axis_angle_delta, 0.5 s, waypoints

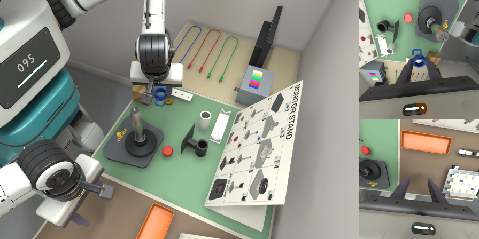R 380 -200 178, 0 0 -100, -8 -100 0, 62. L 412 167 228, -11 36 -93, -95 -30 0, 42. Base. Camera 607 -271 770, -16 55 -82, 94 33 4

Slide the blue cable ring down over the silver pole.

right position: 0.0 0.0 0.0
left position: -4.6 -8.3 4.7; rotation: 0.00 0.01 -1.00 19.1; gripper: 3.2
